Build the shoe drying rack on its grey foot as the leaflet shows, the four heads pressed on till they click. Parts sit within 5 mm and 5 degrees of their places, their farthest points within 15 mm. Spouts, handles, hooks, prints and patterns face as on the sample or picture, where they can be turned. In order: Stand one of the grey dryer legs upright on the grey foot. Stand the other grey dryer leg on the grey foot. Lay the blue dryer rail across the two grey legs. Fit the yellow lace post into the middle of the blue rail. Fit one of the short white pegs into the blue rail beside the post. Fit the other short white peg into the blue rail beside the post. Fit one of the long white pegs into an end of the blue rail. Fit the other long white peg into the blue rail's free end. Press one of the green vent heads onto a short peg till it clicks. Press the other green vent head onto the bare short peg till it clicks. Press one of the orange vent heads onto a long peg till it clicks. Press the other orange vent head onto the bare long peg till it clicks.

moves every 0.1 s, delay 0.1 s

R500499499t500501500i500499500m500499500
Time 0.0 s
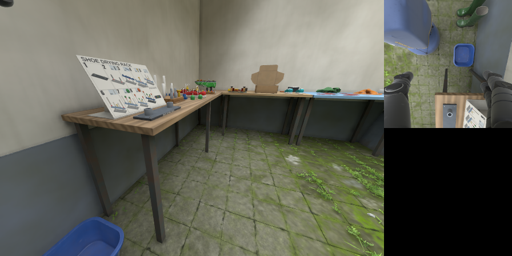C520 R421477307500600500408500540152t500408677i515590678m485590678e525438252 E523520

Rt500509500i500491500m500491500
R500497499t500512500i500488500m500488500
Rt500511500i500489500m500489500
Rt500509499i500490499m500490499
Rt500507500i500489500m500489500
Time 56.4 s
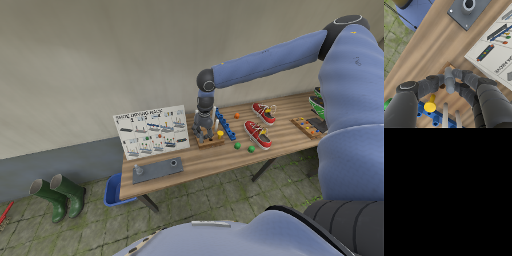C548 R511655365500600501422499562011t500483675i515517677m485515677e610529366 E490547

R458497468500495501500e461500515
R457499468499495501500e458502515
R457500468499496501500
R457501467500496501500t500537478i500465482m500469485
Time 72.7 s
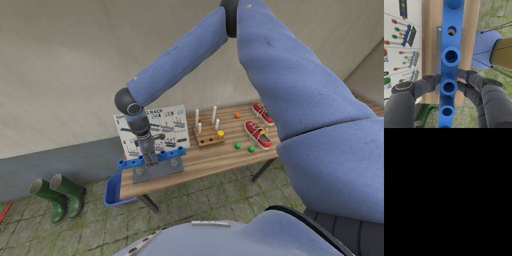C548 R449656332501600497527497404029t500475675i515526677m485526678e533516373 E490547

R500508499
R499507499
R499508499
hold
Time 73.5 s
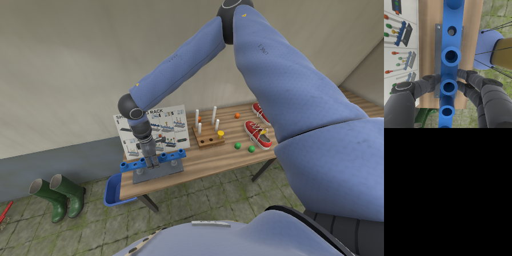C548 R449662332500600497527497404029t500475675i515526677m485526678e532521374 E490547

R500514499
R499512499
R500511499t500541478i500467486
R500514499
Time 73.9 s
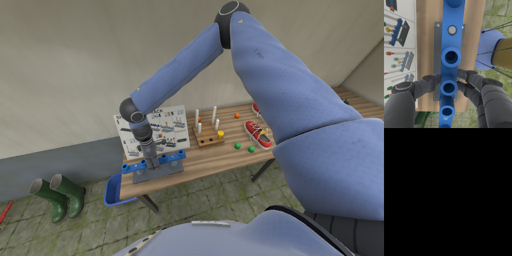C548 R448665332501600497527497404029t500475675i515526677m485526677e531524375 E490547

R500514499
hold
hold
R500505498t500531486i500474491m500473490e499502500
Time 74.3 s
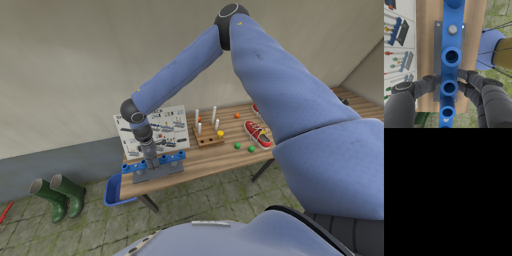C548 R448666333500600497527497404029t500476675i515527677m485526677e531525375 E490547

R500500499t500511497i500491498m500490498
R500499499t500499500i500501500m500501500
R500498498t500498500i500502500m500502500
R499489498t500497500i500502500m500502500
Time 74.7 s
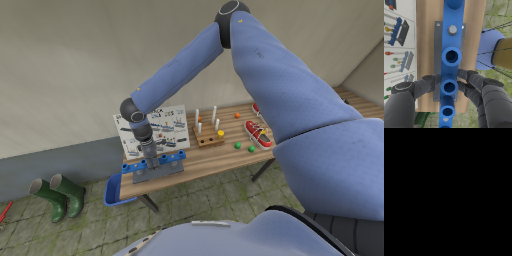C548 R449665332501600497527497404033t500473675i515529678m485529678e531523374 E490547

R499478499t500501500i500499500m500499500
R501466500t500496500i500504500m500505500
R505461502500501500500t500493501i500506500m500506500e516471494
R517463509500505500500t500491501m500507500
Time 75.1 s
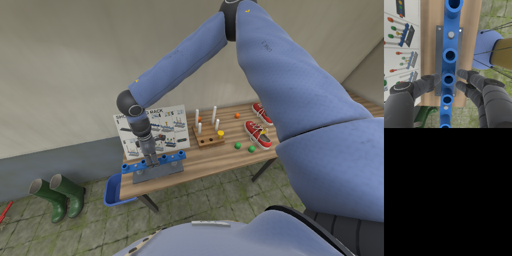C548 R450653332500600497527497404040t500469675i515532678m485532678e536514372 E490547

R531470517500510499500i500504500
R541479523500511499500
R545486525501511499500t500498500e555491499
R547491526501511499500i500501500e556493497
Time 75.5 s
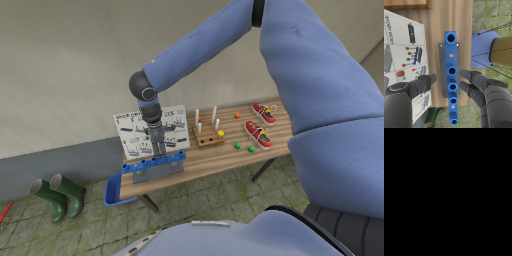C548 R466643342500600498512498401050t500464676i515535678m485536678e557507371 E490547

R547495525500510499500e556497496
R547498526500510499500e556501495
R547499526501510499500e554503493
R547501526501510499500e553504491
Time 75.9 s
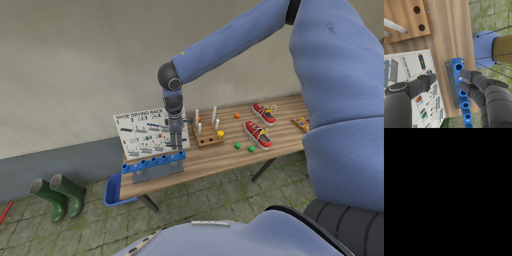C548 R486642353500600498496498400051t500463676i515536678m485536678e581506369 E490547

R548502526501510499500e552505489
R547503526501510499500e551507488
R547505526501510499500e549509487
R547506526501510499500e548508485
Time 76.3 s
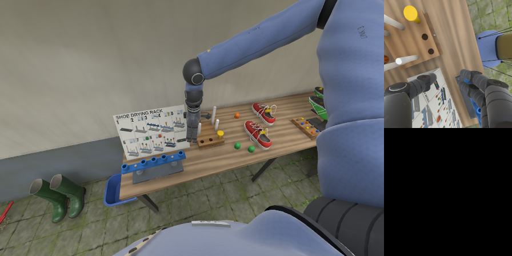C548 R507644365500600498481498402051t500463676i515536678m485536678e603509363 E490547

R547507526501509499500e546509484
R547508526501509499500e542512484
R547509525501510499500e540513484
R546511525501511499500e537514484
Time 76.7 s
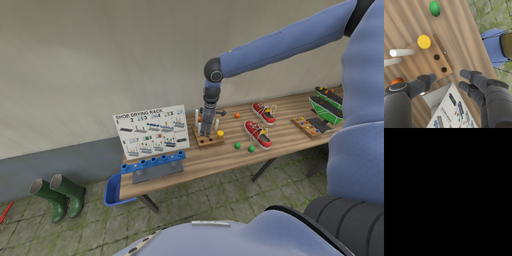C548 R527648376500600499468499405051t500463676i515536678m485536678e621513356 E490547

R544514525501510499500e539524485
R540517522501509499500e535534488
R535518518501509500500e528529489
R523518513501506500500
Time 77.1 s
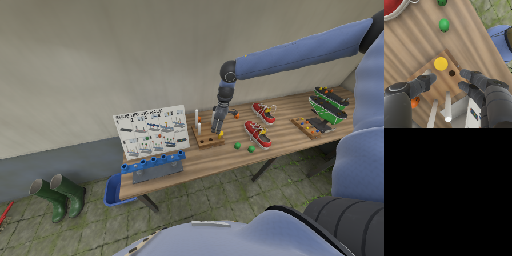C548 R545656386500600499454499411051t500463676i515536678m485536678e635524350 E490547

R513515507501504499500
R504508502
hold
hold
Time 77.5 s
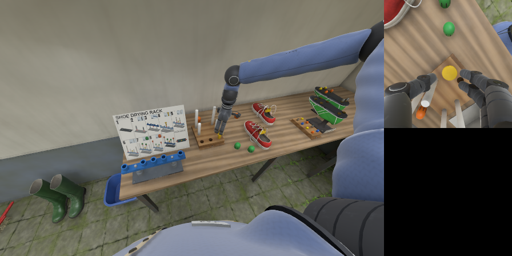C548 R549660388500600499451500413051t500463676i515536678m485536678e637527350 E490547

hold
R499507498
R499515498
R499522498
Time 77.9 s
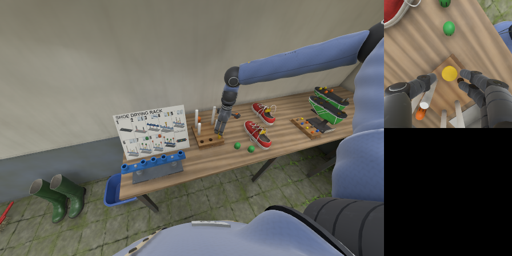C548 R548664388501600500451500413051t500463676i515536678m485536678e636529351 E490547

R499525498e504529503
R499525498e506531502
R500523498t500503500i500496500m500496500e503522502
R499516499t500504500m500495500
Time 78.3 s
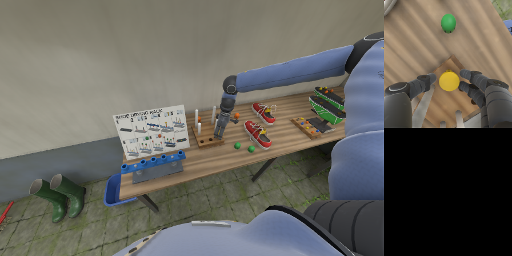C548 R548675388500600500451500413050t500463676i515536678m485536678e636539352 E490547

R499511498i500496500
R499504499t500504500i500496500m500495500
Rt500504500i500496500m500495500
Rt500504500i500496500m500495500
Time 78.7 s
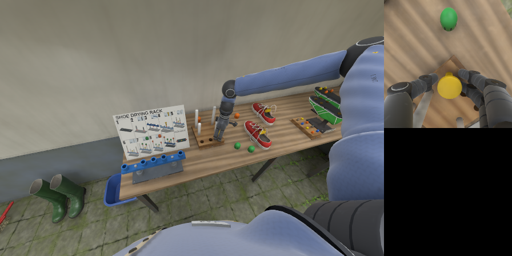C548 R549678388501600500451500413040t500468676i515530678m485529678e636541353 E490547

Rt500504500i500496500m500495500
Rt500504500i500496500m500495500
Rt500504500i500496500m500495500
Rt500504500i500496500m500495500
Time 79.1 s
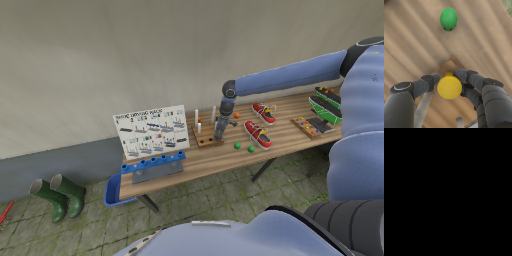C548 R549678388501600500451500413030t500473676i515526678m485524678e636541353 E490547

Rt500504500i500496500m500495500
Rt500504500i500496500m500495500
Rt500504500i500496500m500495500
Rt500504500i500496500m500495500
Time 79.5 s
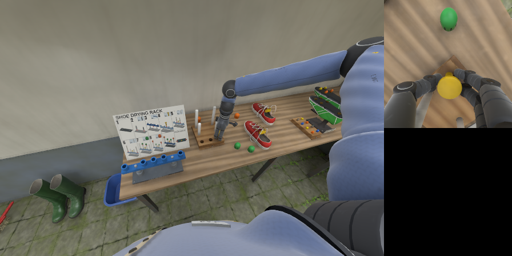C548 R549678388501600500451500413020t500477676i515521678m485518678e636541353 E490547

Rt500504500i500496500m500495500
Rt500504500i500496500m500495500
Rt500504500i500496500m500495500
Rt500499501i500496501m500500499
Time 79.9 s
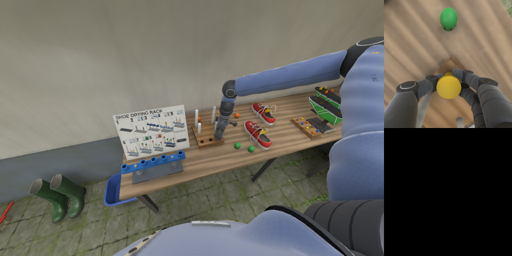C548 R548678388501600500451500413012t500481676i515517678m485514679e636540353 E490547

Rt500498500i500496500m500501499
Ri500495500
Ri500494500
hold
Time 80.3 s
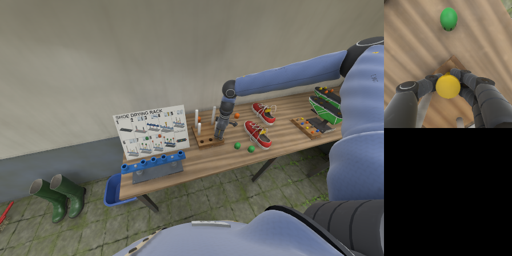C548 R549678388501600500451500413012t500479676i515513678m485515678e636541353 E490547

Rt500506498i500496498m500496499
Rt500517493i500488494m500488495
Rt500521491i500485492m500485494
Rt500522489i500483491m500482492
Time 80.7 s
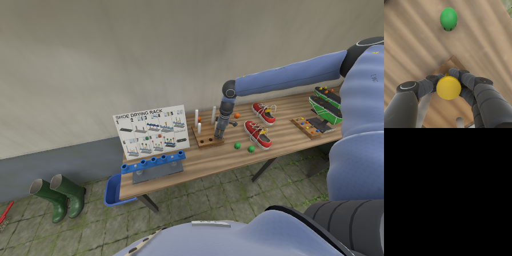C548 R549678388501600500451500413006t500483675i515509677m485514677e636541353 E490547

Rt500525488i500481491m500479490
Rt500526486i500481490m500477489
Ri500481491m500476489
hold
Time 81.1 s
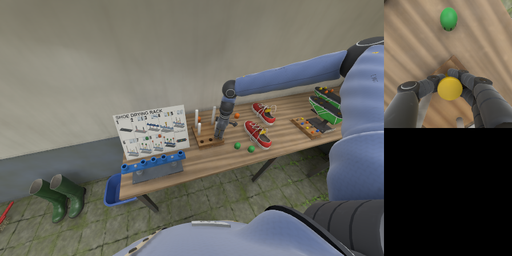C548 R548678388500600500451500413004t500484674i515508676m485514677e636541353 E490547

Rt500520491i500485493m500481492
Rt500507498i500495498m500494498
Rt500499500i500501500m500501500
Rt500498500i500502500m500502500
Rt500497500i500503500m500503500
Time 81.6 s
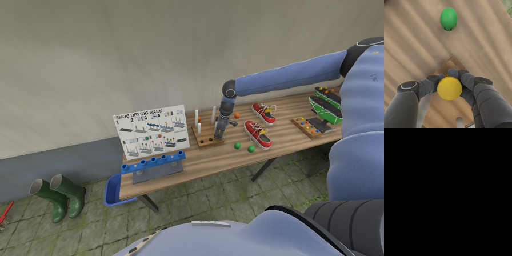C548 R549678388501600500451500413007t500483675i515509677m485515678e636541353 E490547

Rt500497500i500504500m500503500
Rt500494501i500512501m500506500
Rt500494501i500513501m500506500
Rt500497501i500509501m500504500
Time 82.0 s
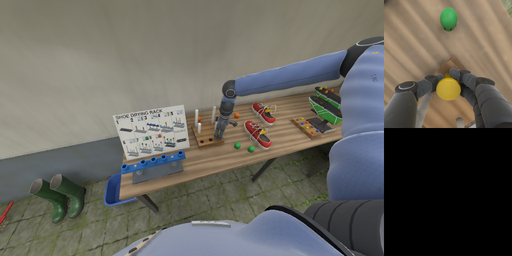C548 R549678388501600500451500413018t500478676i515516677m485520678e636541353 E490547

hold
hold
hold
hold
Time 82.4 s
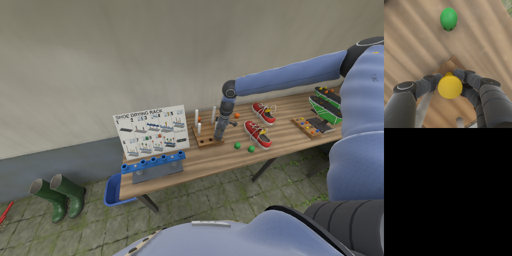C548 R549678388501600500451500413024t500476676i515522678m485522678e636541353 E490547

R498499500
Rt500504500i500497500m500497500
R498498499t500505500i500496500m500496500
hold
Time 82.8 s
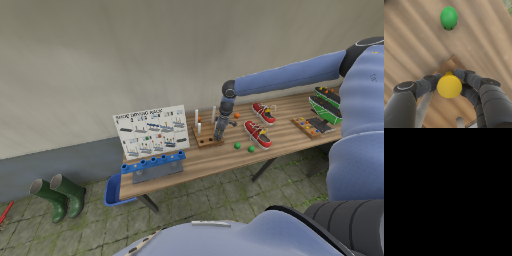C548 R548678388501600500451500413021t500478676i515521678m485521678e636541353 E490547

R499498499t500505500i500496500m500496500
Rt500505500i500496500m500496500
Ri500496500m500496500
Rt500499500i500501500m500496500
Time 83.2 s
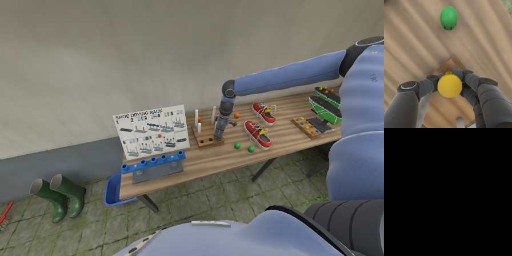C548 R548678388501600500451500413012t500483677i515517678m485517678e636540353 E490547

Rm500496500
Rm500496500
Rt500501500m500501500
Rt500514495i500490497m500492497
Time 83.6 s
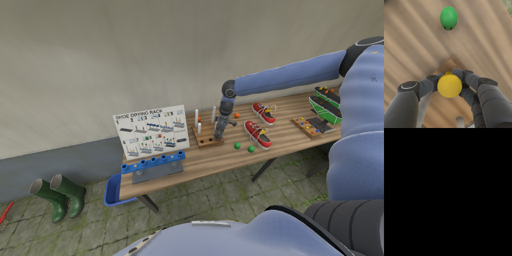C548 R548678388501600500451500413012t500481677i515518678m485513678e636541353 E490547

Rt500522490i500483494m500486493
hold
Rt500521489i500479491m500486493
Rt500524487i500475489m500486494
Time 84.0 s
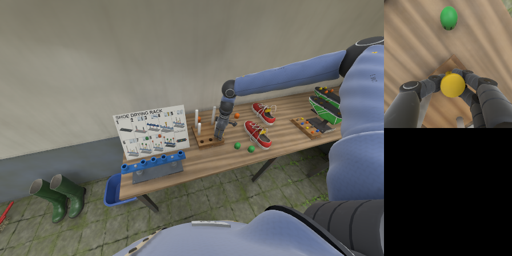C548 R548678388501600500451500413003t500487675i515518678m485508675e636541353 E490547

Rt500526486i500473488m500486494
Rt500526485i500472487m500491496
Rt500527485m500494498
Rt500529484i500470486m500493498
Rt500532481i500467484m500490496
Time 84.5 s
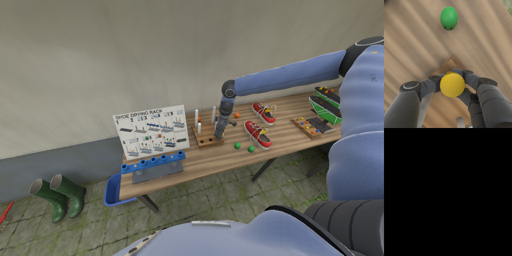C548 R548678388501600500451500413000t500488675i515518678m485502673e635540353 E490547

Rt500535477i500464481m500486493
Rt500529483i500470486m500489494
Rt500510495i500489496m500497498
Rt500499500i500501500m500502501
Rt500498500i500502500m500503501
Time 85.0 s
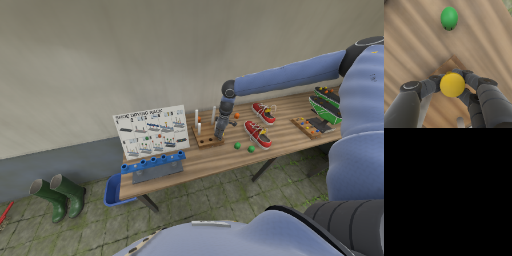C548 R548678388501600500451500413000t500487675i515518678m485501673e635540353 E490547

Rt500497500i500503500m500505501
Rt500496500i500504500m500506501
Rt500492501i500506500m500518504
Rt500492501i500506500m500522505
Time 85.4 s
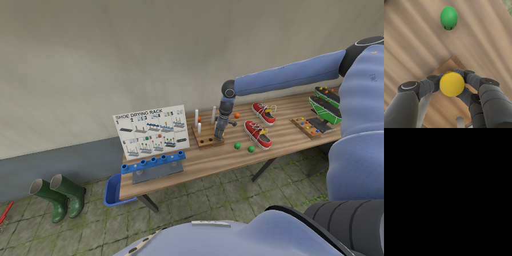C548 R548678388501600500451500413008t500483675i515522678m485505673e636540353 E490547

Rt500495501i500502500m500520504
Ri500497500m500508502
Rm500501501
Rt500499500i500497500
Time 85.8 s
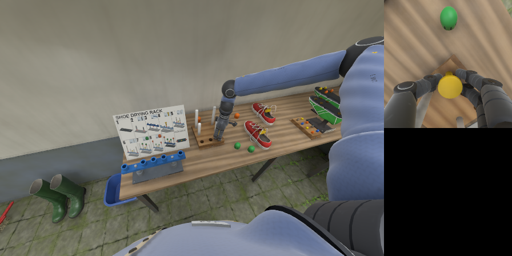C548 R548678388501600500451500413025t500477676i515524678m485524678e636541353 E490547

hold
R501499498
R502499497t500504500i500496500m500495500
Ri500495500m500494500
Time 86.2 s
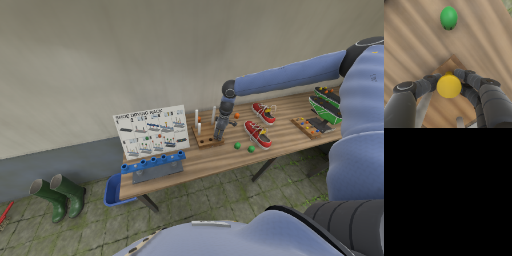C548 R549678388501600500451500413024t500476676i515523678m485523678e636541353 E490547

R500498499i500495500
Rt500504501i500495500m500494500
Rt500504501i500495500m500494500
Rt500505500i500495500m500494500
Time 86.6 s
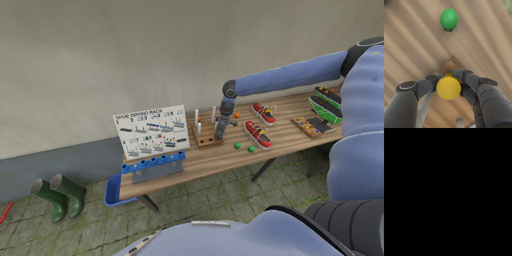C548 R549678388501600500451500413014t500481677i515517678m485517679e636541353 E490547

Rt500499499i500495500m500499499
Rt500499499i500495500m500500499
Ri500495500
Ri500495500
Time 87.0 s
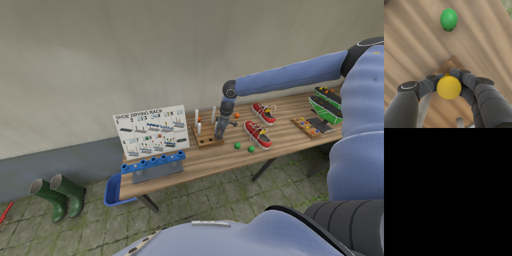C548 R549678388501600500451500413011t500480677i515511678m485516678e636541353 E490547

Rt500516494i500489495m500487495
Rt500530485i500480489m500476489
Rt500538478i500474484m500469484
Rt500530483i500482490m500471486
